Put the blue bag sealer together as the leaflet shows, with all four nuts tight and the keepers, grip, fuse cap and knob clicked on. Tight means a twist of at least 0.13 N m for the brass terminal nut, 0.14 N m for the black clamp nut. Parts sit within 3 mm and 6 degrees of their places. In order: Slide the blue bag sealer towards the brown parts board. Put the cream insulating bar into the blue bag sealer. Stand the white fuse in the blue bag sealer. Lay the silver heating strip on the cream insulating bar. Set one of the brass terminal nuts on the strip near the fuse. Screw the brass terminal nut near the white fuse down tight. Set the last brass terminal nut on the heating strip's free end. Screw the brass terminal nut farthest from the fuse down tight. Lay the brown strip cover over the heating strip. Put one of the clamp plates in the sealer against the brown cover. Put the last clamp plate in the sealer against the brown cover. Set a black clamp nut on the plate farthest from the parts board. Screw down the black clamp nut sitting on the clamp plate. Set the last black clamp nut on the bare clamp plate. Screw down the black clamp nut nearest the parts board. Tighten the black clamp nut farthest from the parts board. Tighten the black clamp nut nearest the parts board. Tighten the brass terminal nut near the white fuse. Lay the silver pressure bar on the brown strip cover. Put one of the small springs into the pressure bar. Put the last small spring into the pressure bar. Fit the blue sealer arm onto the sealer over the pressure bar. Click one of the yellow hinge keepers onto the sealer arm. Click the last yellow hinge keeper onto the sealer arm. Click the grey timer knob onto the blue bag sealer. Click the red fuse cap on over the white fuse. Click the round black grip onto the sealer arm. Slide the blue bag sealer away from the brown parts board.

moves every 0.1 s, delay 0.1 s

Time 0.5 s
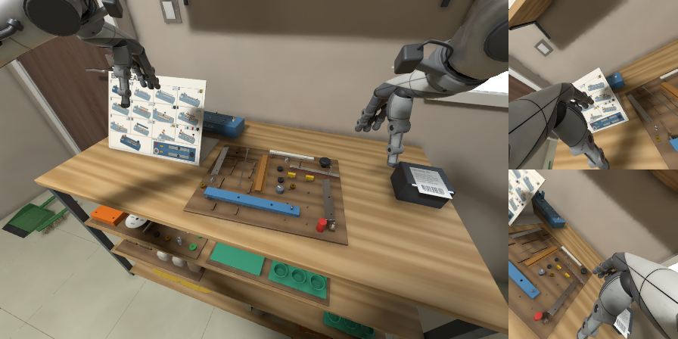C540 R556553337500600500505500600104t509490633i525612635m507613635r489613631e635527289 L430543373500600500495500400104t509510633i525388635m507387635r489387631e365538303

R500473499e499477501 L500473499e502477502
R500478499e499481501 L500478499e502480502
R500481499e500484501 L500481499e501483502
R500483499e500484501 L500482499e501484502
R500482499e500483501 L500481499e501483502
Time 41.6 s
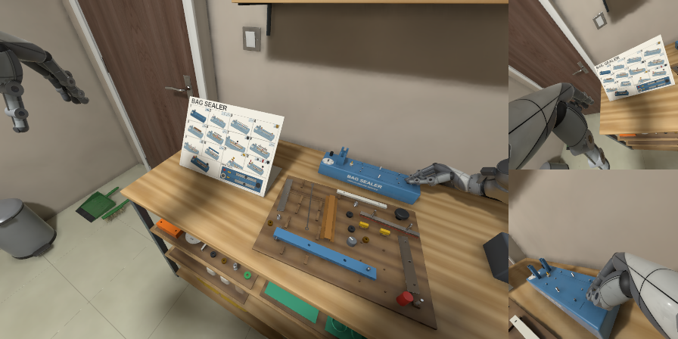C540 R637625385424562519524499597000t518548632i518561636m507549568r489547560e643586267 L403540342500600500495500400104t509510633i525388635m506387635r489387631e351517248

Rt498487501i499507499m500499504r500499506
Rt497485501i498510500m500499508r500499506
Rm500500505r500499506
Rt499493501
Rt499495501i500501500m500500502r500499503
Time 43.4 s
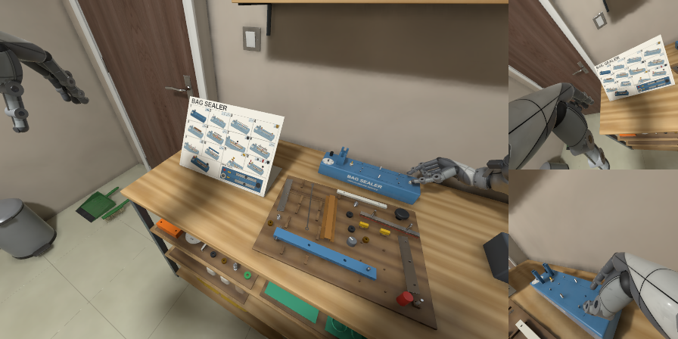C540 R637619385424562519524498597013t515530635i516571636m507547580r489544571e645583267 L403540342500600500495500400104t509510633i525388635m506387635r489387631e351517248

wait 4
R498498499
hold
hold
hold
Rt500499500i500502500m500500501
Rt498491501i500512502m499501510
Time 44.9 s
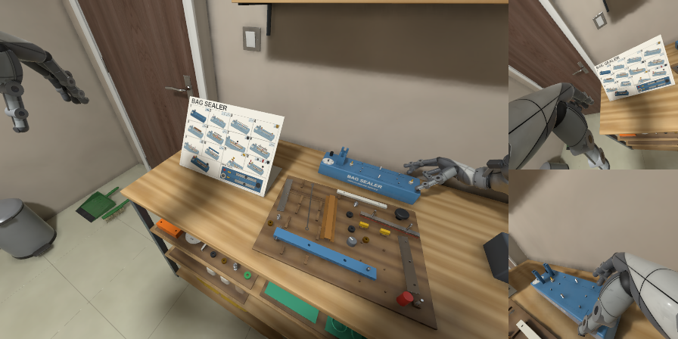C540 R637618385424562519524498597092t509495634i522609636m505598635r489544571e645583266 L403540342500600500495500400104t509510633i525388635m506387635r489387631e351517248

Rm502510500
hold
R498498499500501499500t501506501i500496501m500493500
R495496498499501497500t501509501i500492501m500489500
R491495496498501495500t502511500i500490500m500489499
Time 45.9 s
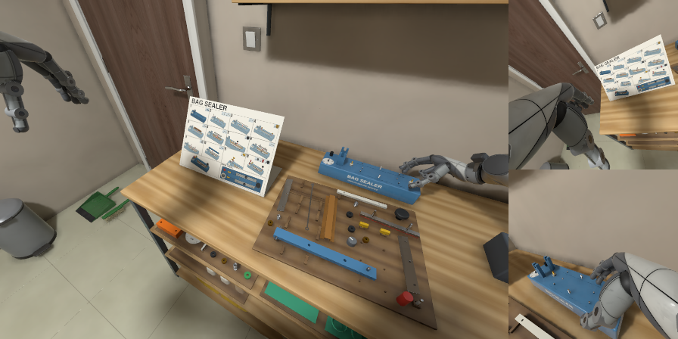C540 R630617383436575518528501596065t512510634i526593636m507590635r489544571e649574261 L403540342500600500495500400104t509510633i525388635m506387635r489387631e351517248

R482497494496502489500t502510500i500490500m500489500
R481498494496502489500t502510500i500489500m500490500
R481498494497503490500t501509500i500489500m500490500
R481499494497503490500t501509500i500494500m500495500
R482500494497502490500t500502500i500494500m500496500
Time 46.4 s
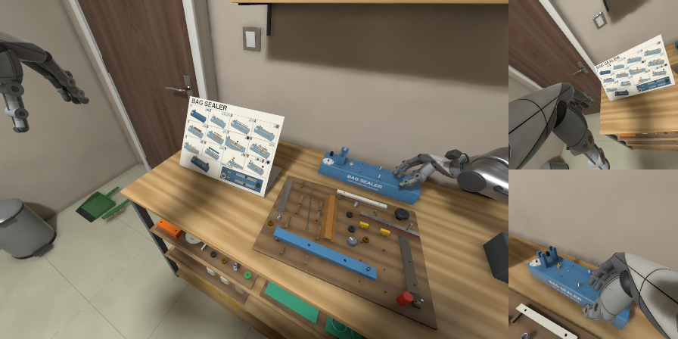C540 R621617380453587516533501594032t514526634i526576636m507573635r489544571e650568259 L403540342500600500495500400104t509510633i525388635m506387635r489387631e351517248

R482501495497502490500t500502500e498502507
R481502495497502489500i500497499
R481502495497502489500t501508498i499495498m500496498r500500498
R481503494497502489500t500501500i500499500m500501500r500499500
R482503495497502490500t500502500i500499500m500499500r501500500
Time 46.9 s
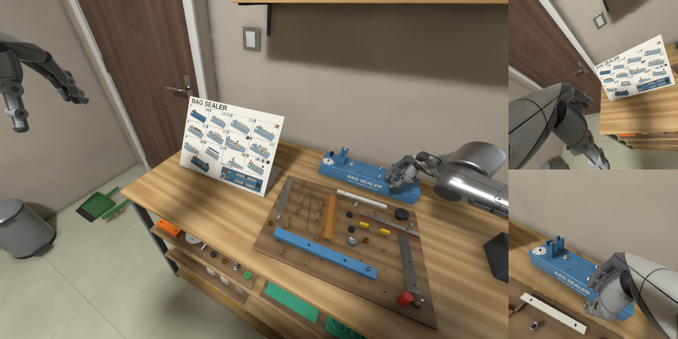C540 R612618377471595513537499593020t516532633i525569634m507569634r489544570e649569262 L403540342500600500495500400104t509510633i525388635m506387635r489387631e351517248

R482506495497502490500t500505499i500498500m500498500r500500498
R481508495497502490500t500499500i500502500m500501500r500500501
R482511494497502489500t499497501r500500501
R483514494497502490500
R486516496498501492500
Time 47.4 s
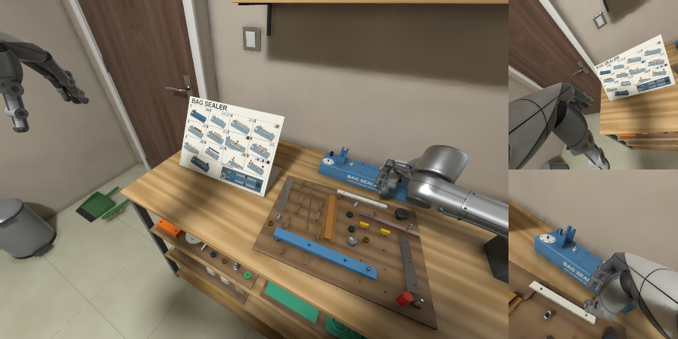C540 R604623375490599509540496592024t515531634i525571635m507571635r489543571e646575269 L403540342500600500495500400104t509510633i525388635m506387635r489387631e351517248

R490517497499500494500
R494515497499500496500
R497511498
R499507499
hold
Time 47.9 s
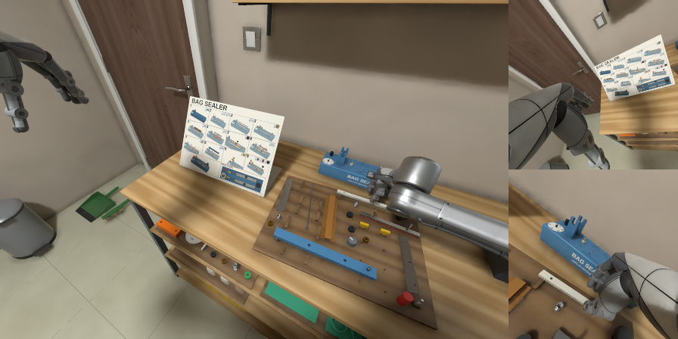C540 R600631374498600507540495591025t515530634i525572635m507571635r490543571e643582273 L403540342500600500495500400104t509510633i525388635m506387635r489387631e351517248

hold
hold
R501503499
R501507499501500500500
R501510499
R500511499
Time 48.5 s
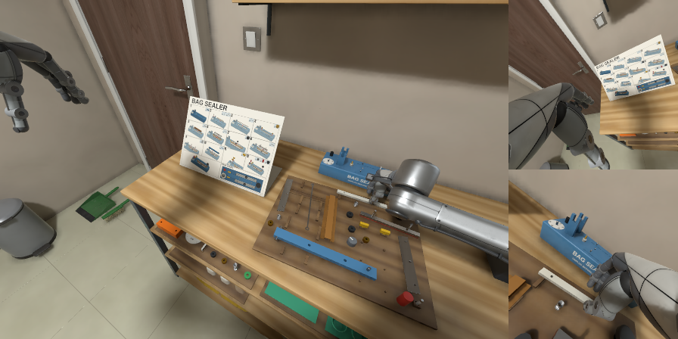C540 R601632374498600507540494591025t515530634i525572635m507571635r490543571e643583273 L403540342500600500495500400104t509510633i525388635m506387635r489387631e351517248

R500511499
R500509499e499503500
R501505499
hold
hold
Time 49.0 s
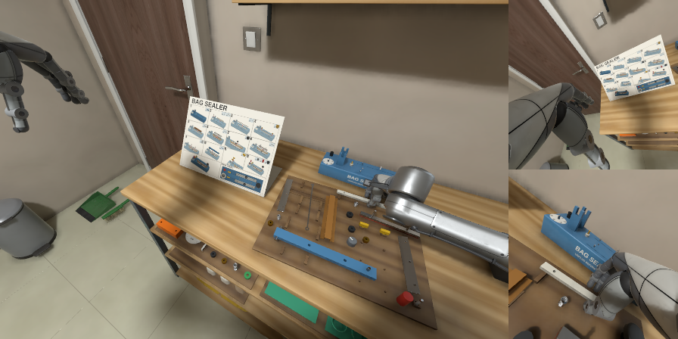C540 R601637374498600508540494591025t515530634i525572635m507571635r490543571e642585272 L403540342500600500495500400104t509510633i525388635m506387635r489387631e351517248

hold
Rt500502500m500499500
Rt501506500i500496500m500496500
hold
Ri500496500m500496500
Rt501505500i500496500m500496500
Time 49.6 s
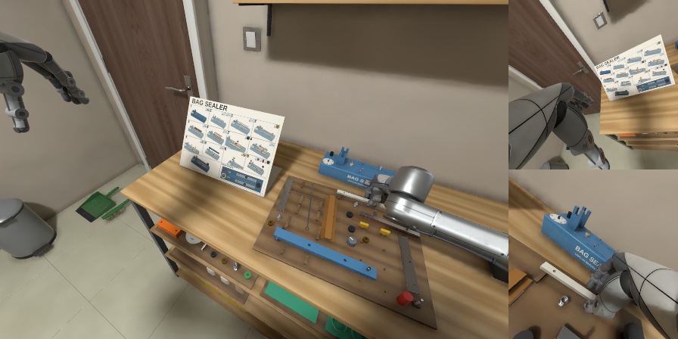C540 R601637374498600507540494591019t516533635i525568635m507568635r490543571e642585273 L403540342500600500495500400104t509510633i525388635m506387635r489387631e351517249

Rt501505499i500496500m500496500
Rt501506499i500496500m500496500
Rt501504500i500496500m500495500
Rt500501500i500498500m500501500
Rt501507498i500498499m499498499r500500499
Rt501514495i499496498m499495497r500500497
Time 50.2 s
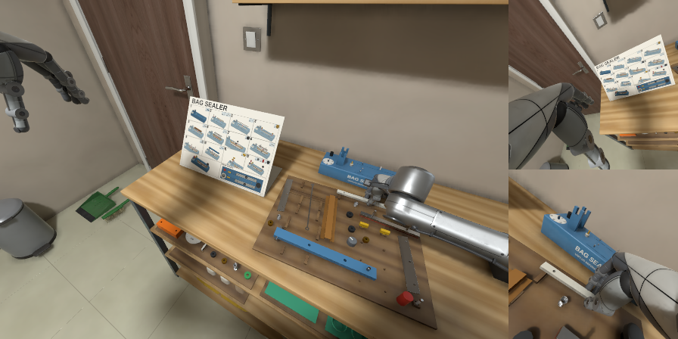C540 R601637374498600507540494591012t516535635i526563636m507564636r490543571e642585272 L403540342500600500495500400104t509510633i525388635m506387635r489387631e351517249

Rt502518493i499493497m499492496r500500497
R500500499t501517494r500500497
R500496499t501516495i498492498m500492497r500500497
R500491499t501516495r500500497
R500483499t501516495i498492497r500500497
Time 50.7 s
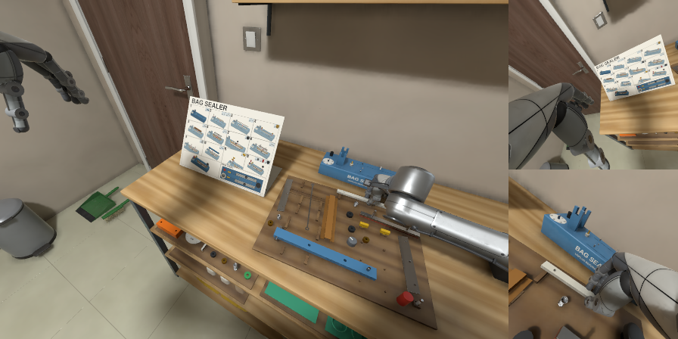C540 R601636374498600507540494591009t516538634i525563636m507563635r490543566e642584272 L403540342500600500495500400104t509510633i525388635m506387635r489387631e351517248

R500477499t501516495r500501497
R500475499t501516495r500501497
R500476499t501516495r500501497
R500481499t501516495
R500486499t501516495r499501499
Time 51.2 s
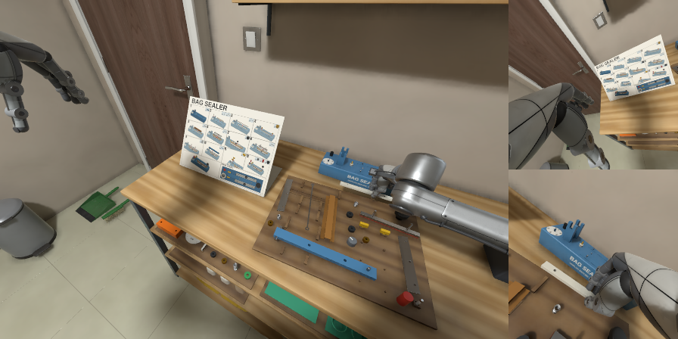C540 R601626374498600508540494591009t516537634i525563635m507562635r490545561e644579273 L403540342500600500495500400104t509510633i525388635m506387635r489387631e351517248

R500492499t501516495r499502499
Rt501516495
Rt501516495
Rt501516494
Rt501516494
Rt500516495
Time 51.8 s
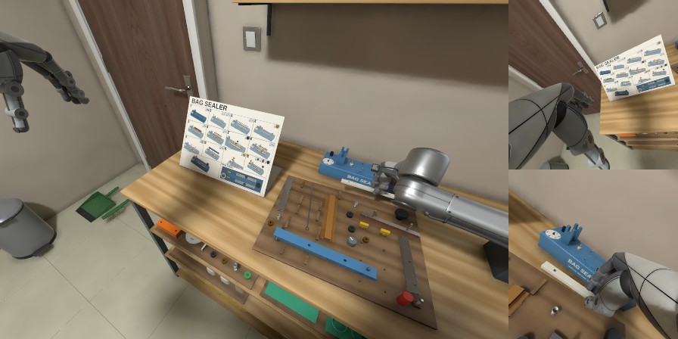C540 R601623373498600508540494591009t516537634i525563635m507563635r489547560e644578273 L403540342500600500495500400104t509510633i525388635m506387635r489387631e351517248

Rt500516495 B498496500
Rt500516495 B492486499
Rt500516495 B486475499
Rt500516495 B484471499
Rt500516495 B488478499
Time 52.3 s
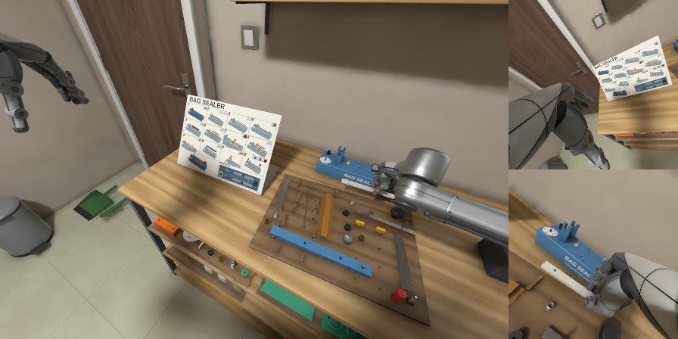C541 R601623373498600507540494591009t516537634i525563635m507562635r489547560e646577272 L404540341501600499495499400104t509510633i525388635m506387635r489387631e353517247

R500499501500500501500t500516495
Rt500516495
Rt500516494
Rt500516494
Rt500516495
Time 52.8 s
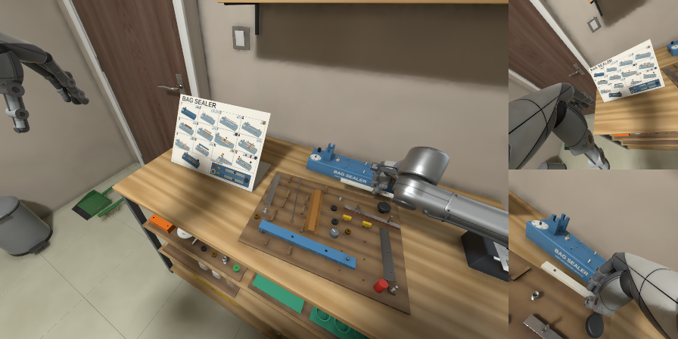C541 R601623374497600507540495591009t516537634i525563635m507562635r489547560e644578273 L403540342500600499495499400104t509510633i525388635m506387635r489387631e351517248

Rt500516495
R501500498t500516495i499493498
Rt500516495
Rt499516494
Rt499516494i499492497
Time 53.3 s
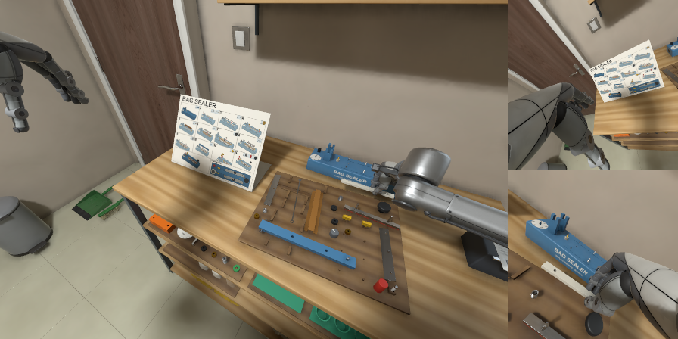C540 R601623374497600507540494591009t516538634i525563635m507563635r489547560e644578273 L403540342500600500495500400104t509510633i525388635m506387635r489387631e351517248

Rt499516494
R502496503t499516494
R504493509500501500500t499516495
R508489520499502499500t499516495
R512488530499503499500t499516495
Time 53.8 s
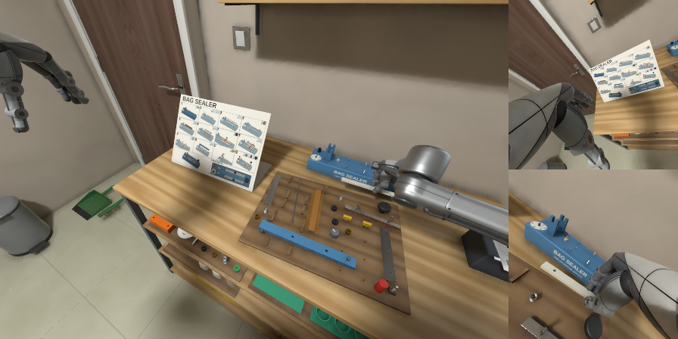C540 R601622375497600507541494591009t516537634i525563635m507563635r489547560e643577274 L403540342500600500495500400104t509510633i525388635m506387635r489387631e351517248

R515488539499503499500t499516495
R516490542499503499500t499516495
R516495542500504498500t499516495
R515501538500504498500t499516495
R511507526t499516494
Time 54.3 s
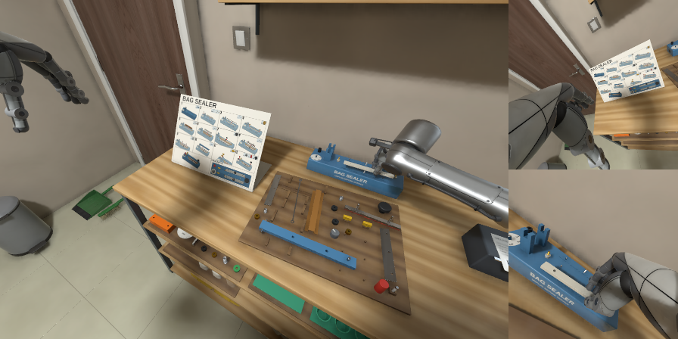C540 R609618395499600505546496589009t516537634i525563635m507562635r489547560e636577289 L403540342500600500495500400104t509510633i525388635m506387635r489387631e351517248

R506510514t499516494e491503511
R502508504t499516494
Rt499516495
Rt499516495
Rt499516495
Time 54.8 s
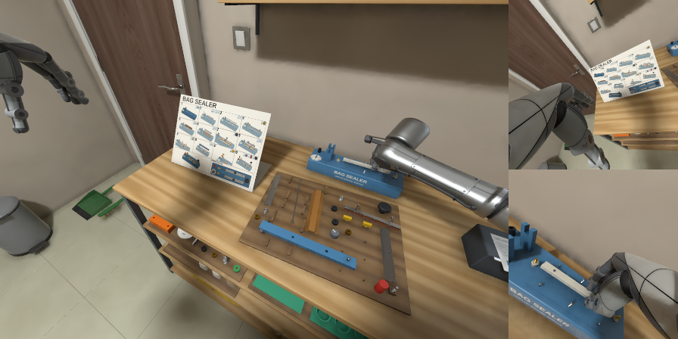C540 R611622403500600504547496588009t516537634i525563635m507562635r489547560e632578294 L403540342500600500495500400104t509510633i525388635m506387635r489387631e351516247

Rt499516495
Rt498516495
R501499499t498516495
Rt498516494
R501499499t498516494
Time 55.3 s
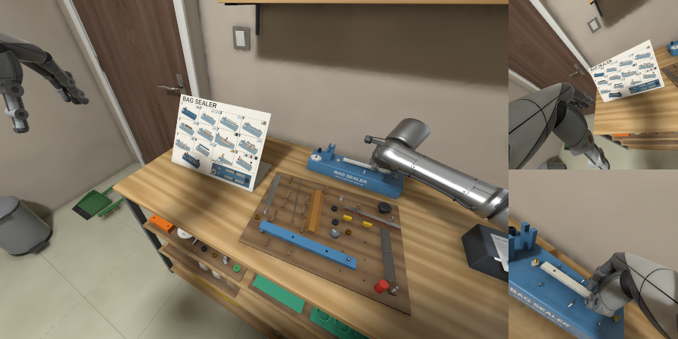C540 R612622403500600505547496588009t516537634i525563635m507562635r489547560e632579294 L403540342500600500495500400104t509510633i525388635m506387635r489387631e351516248

Rt498516494
Rt498516495
Rt498516495
R500500498500501500500t498516495
R500503498499502499500t498516495i499493498
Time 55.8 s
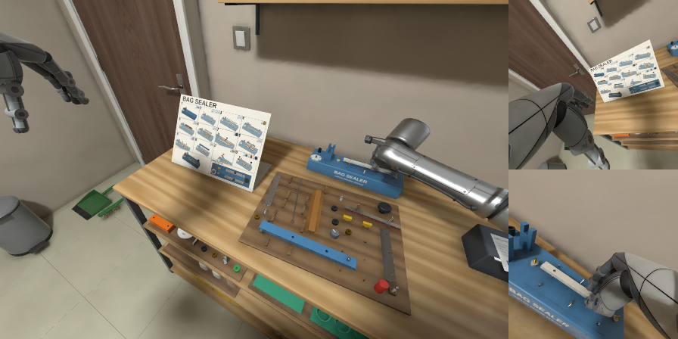C540 R612622402500600505548496588009t516537634i525563635m507562635r489547560e632579294 L403540342500600500495500400104t509510633i525388635m506387635r489387631e351516248

R500506499t498516495
R500507499t498516494
R500506499t498516494
Rt498516494
Rt498516495
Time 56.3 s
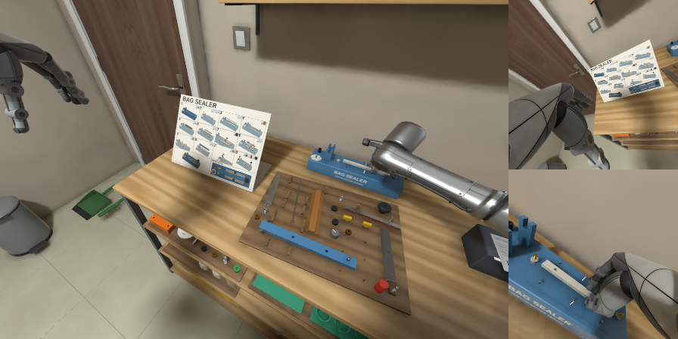C540 R612624402501600504549496587009t516537634i526563635m507563635r489547560e631580294 L403540342500600500495500400104t509510633i525388635m506387635r489387631e351517248

Rt498515495
Rt498515495
R500500499t498516495
R500496500t498516495
R500494500t498515495
R500494500t498516495
Rt498516494
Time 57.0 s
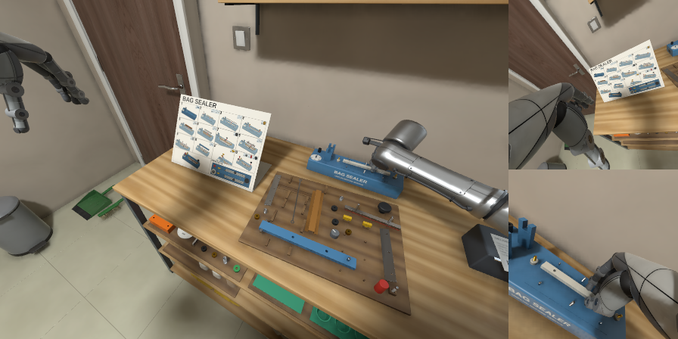C540 R612623403501600504549496587009t516537634i526563635m507562635r489547560e631579294 L403540342500600500495500400104t509510633i525388635m506387635r489387631e351517248

Rt498516494
Rt498516495
R500500499500501500500t497515495
R500503499t497515495
R499505498500501500500t497516495
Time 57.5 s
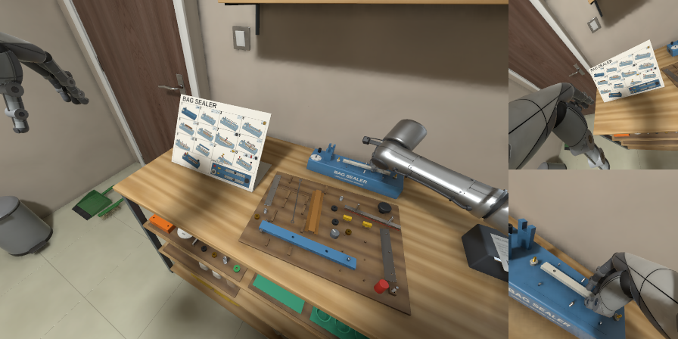C540 R612623403501600504549496587009t516537634i526563635m507562635r489547560e631579295 L403540342500600500495500400104t509510633i525388635m506387635r489387631e351516248

Rt497516495
Rt497516495
Rt497515495
Rt497515495
R500500499t497515495
R500497499t497515495
R500494499t497515495
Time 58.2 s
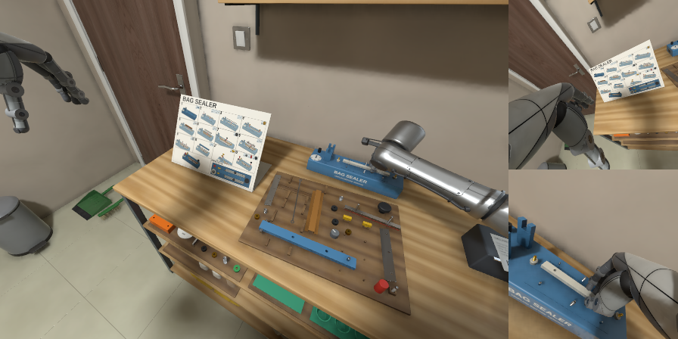C540 R612624403501600504550496587009t516537634i526563635m507562635r489547560e631580295 L403540342500600500495500400104t509510633i525388635m506387635r489387631e351517248

Rt497516495
Rt497516495
Rt497516495i499492497
Rt497516494
R500500499t497516494
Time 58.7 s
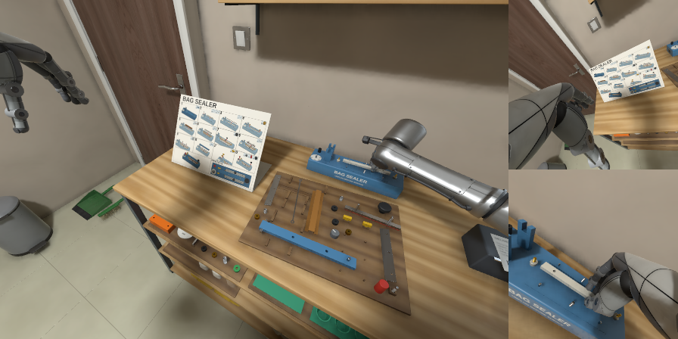C540 R612623402501600504550496587009t516537634i526562635m507562635r489547560e631579295 L403540342500600500495500400104t509510633i525388635m506387635r489387631e351516248

R500504499t497516494i498493497
R499506499t497516494
R500504499t497516495
R500502499t497516495
Rt497516495
Rt497516495
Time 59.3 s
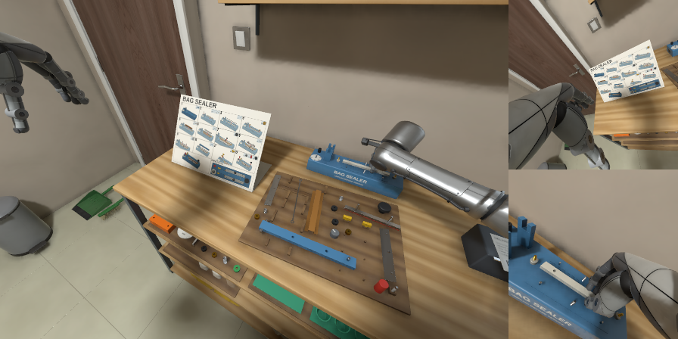C540 R612624403501600504550496587009t516537634i525562635m507562635r489547560e630580295 L403540342500600500495500400104t509510633i525388635m506387635r489387631e351517248

R499500499t497516495
R499496500499500499500t497516495
R499494500t497516495
Rt497516495
Rt497516495
Rt497516495
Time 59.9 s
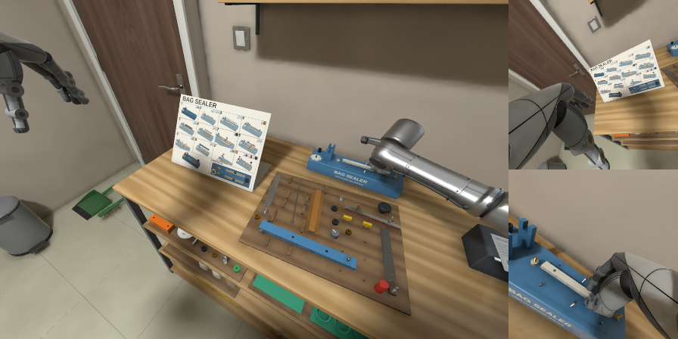C540 R611623403502600503550496587009t516537634i525562635m507562635r489547560e630579295 L403540342500600500495500400104t509510633i525388635m506387635r489387631e351516247

Rt497516495
R501500499t497516495
R501501498t496516495
R501502498500500499500t496516495
R501503498t496516494
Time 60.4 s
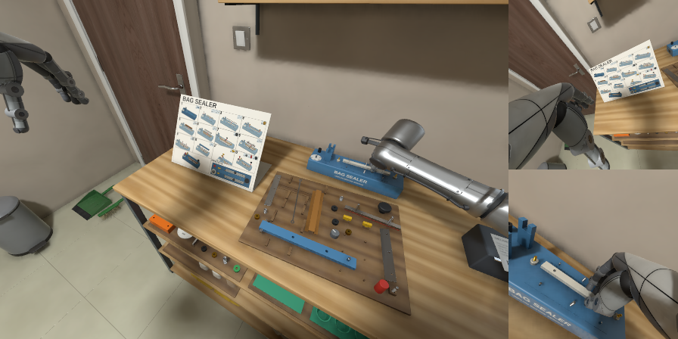C540 R612623402503600503550496587009t516537634i525562635m507562635r489547560e630580295 L403540342500600500495500400104t509510633i525388635m506387635r489387631e351516248

R500503499t496516494
Rt496516494
Rt496516495
Rt496516495
Rt496516495
R500499499t496516495
R500495499t496516495
R500492500t496516494
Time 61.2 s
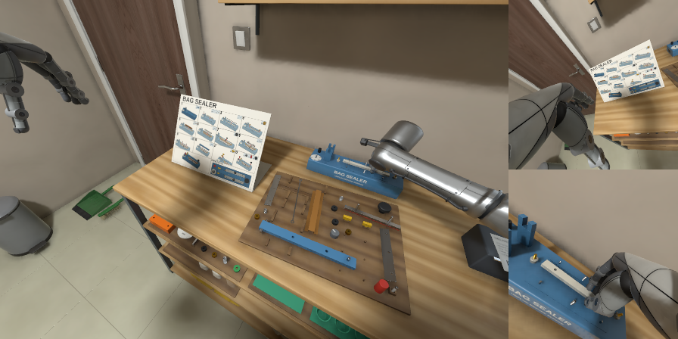C540 R612624402503600503550496587009t516537634i525562635m507562635r489547560e630580295 L403540342500600500495500400104t509510633i525388635m506387635r489387631e351517248

Rt496516494
R500497499500501500500t496516494
Rt496516495
Rt496516495
R501499499500499500500t496516495
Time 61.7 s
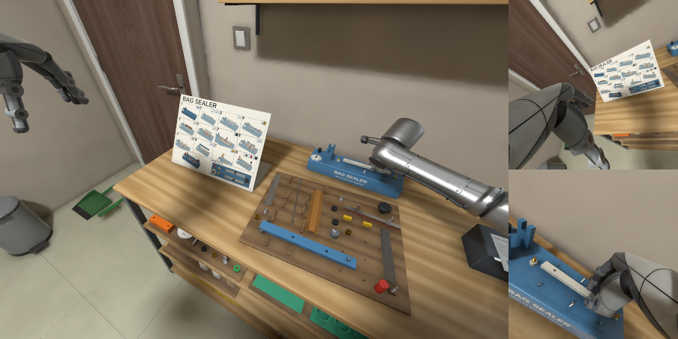C540 R612622403503600503550496586009t516537634i525562635m507562635r489547560e630579296 L403540342500600500495500400104t509510633i525388635m506387635r489387631e351516248

R501500498501497500500t496516494
R501502498501497500500t496516494
R501504498t496516494i499494498
R500504499t495516495
R500502499t495516495
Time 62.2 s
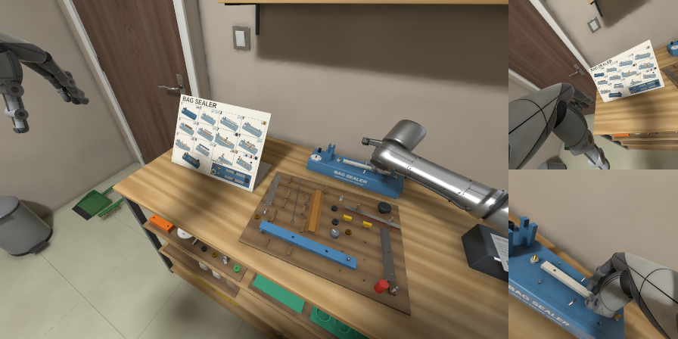C540 R612623402503600503548495588009t516537634i525563635m507562635r489547560e631580294 L403540342500600500495500400104t509510633i525388635m506387635r489387631e351516248

Rt495516495m499492496
Rt495516495i499493498
Rt495516495
Rt497510497i499496499m500495498
R501500499t499502500i500499500m500499500
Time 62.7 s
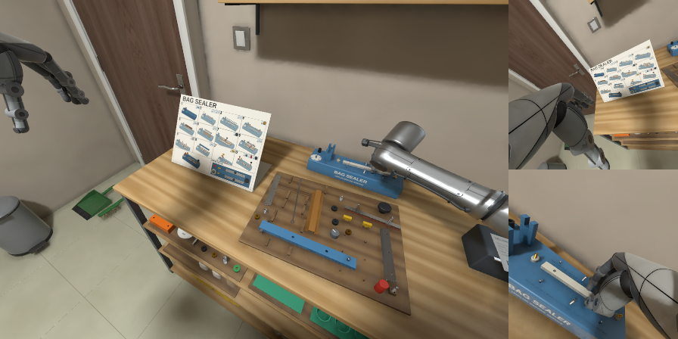C540 R612624402503600503548496588009t516537634i525562635m506562635r489547560e631580294 L403540342500600500495500400104t509510633i525388635m506387635r489387631e351517248

Rt500499500i500501500m500501500
hold
R500501499i500501500m500501500
Rt500499500i500502500m500501500
Rm500502500
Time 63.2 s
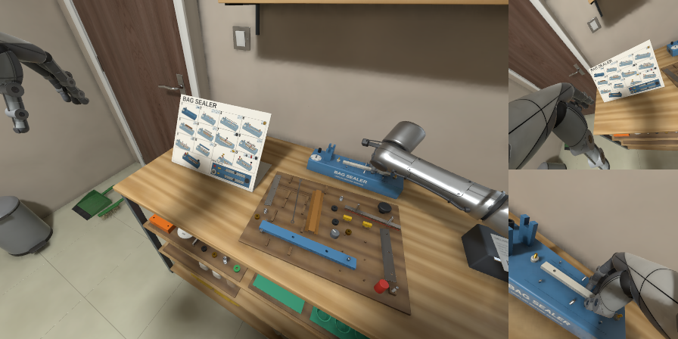C540 R612624402503600503548496588012t516535634i525564635m506564635r489547560e631580294 L403540342500600500495500400104t509510633i525388635m506387635r489387631e351517248

Rt500498500m500501500
hold
hold
hold
R500500498t500498500
hold
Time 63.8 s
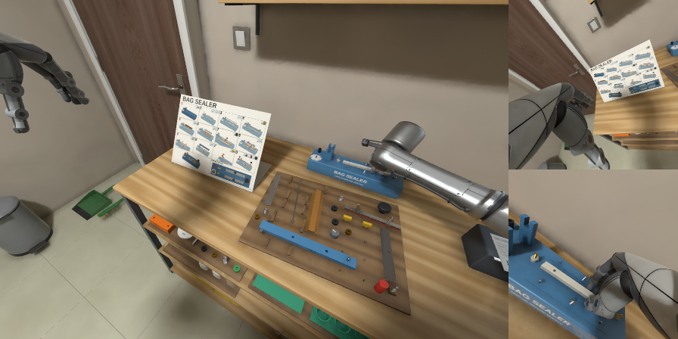C540 R612624403503600503548496588014t516535634i525566635m506565635r489547560e631580295 L403540342500600500495500400104t509510633i525388635m506387635r489387631e351517248

R500499498
R499499498
hold
hold
hold
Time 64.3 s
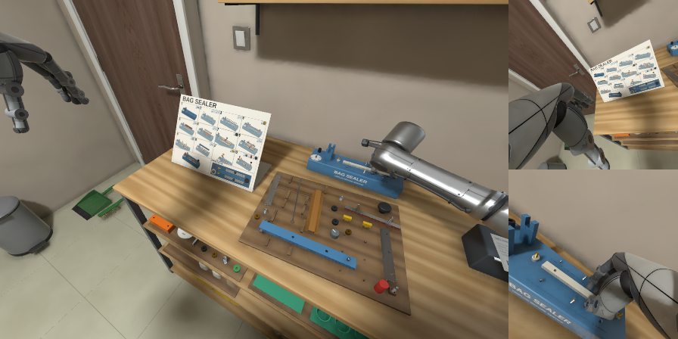C540 R612624402503600503548496588015t516534634i525566635m506565635r489547560e631580294 L403540342500600500495500400104t509510633i525388635m506387635r489387631e351517248

Rt499496501i500502500m500503500
hold
Rt499496501m500502500
Rt499496500
R500496498
R500491498t499496500
R500489499
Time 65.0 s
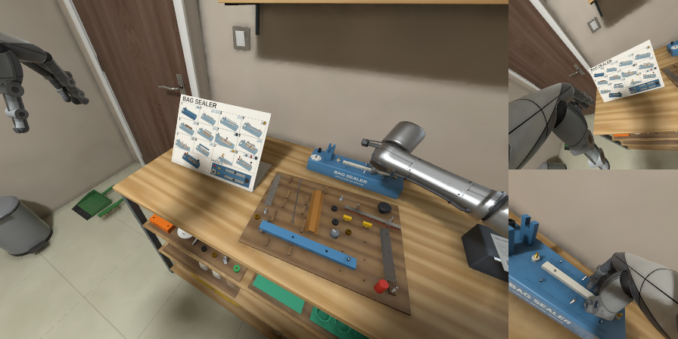C540 R612623402503600503548496588021t515530634i525568635m506568635r489547560e631580294 L403540342500600500495500400104t509510633i525388635m506387635r489387631e351516247

R500493499t500501500i500501500m500501500r500498505
Rt500503500m500502500r501497507
Ri500502500r501497507
Rr500499506
Rt500499501i500503501
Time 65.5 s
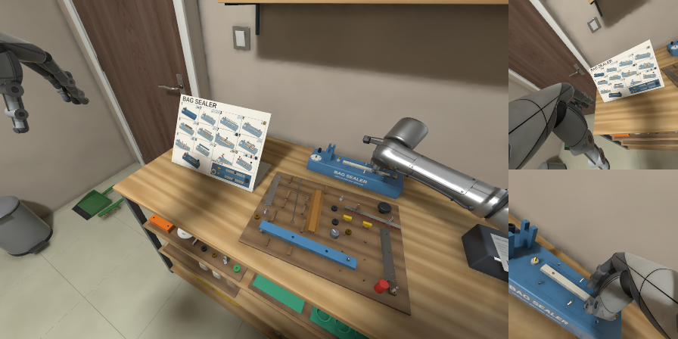C540 R612621402503600503548496588022t515531634i525569635m506569635r489543567e631579294 L403540342500600500495500400104t509510633i525388635m506387635r489387631e351516248

Rt498490502i499513503m500493496
Rt496476502i497527502m499480475
Rt495468499i494532499m500478458
Rt495470497i494528496m501489456r500500501
Ri494515497m501497476
